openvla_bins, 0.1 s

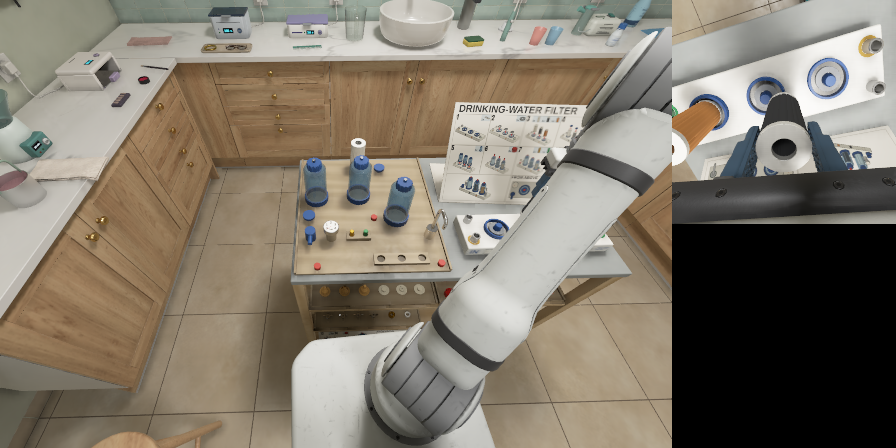R 541 -78 724, -1 61 80, -99 -13 9, 48. Base. Camera 703, 0 -61 -80

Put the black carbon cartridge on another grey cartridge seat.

134 130 127 128 128 128 93 128 128 128
